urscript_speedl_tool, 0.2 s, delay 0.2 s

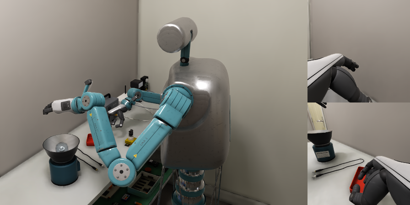R -181 794 1421, 1 75 -66, -100 0 -1, 7, tips 18 31 106, 18 63 108, 6 43 74. L -363 564 1166, -29 55 79, 94 1 34, 96, tips 15 12 123, 21 -106 124, 4 -106 125. Base. Camera 878, 1 41 91, 100 -4 0

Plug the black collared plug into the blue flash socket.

speedl(in_tool([0.145, 0.099, 0.149, 0.42, -0.02, -0.44]), a=5) # right
rq_move(235) # right
set_thumb([0.000, 0.000, 0.000]) # right
set_index([0.000, 0.000, 0.000]) # right
set_middle([0.000, 0.000, 0.000]) # right
speedl(in_tool([0.000, 0.000, 0.000, 0.00, 0.00, 0.00]), a=5) # left
rq_move(0) # left
set_thumb([0.000, 0.000, 0.000]) # left
set_index([0.000, 0.000, 0.000]) # left
set_middle([0.000, 0.000, 0.000]) # left
set_base([0.000, 0.000, 0.00])
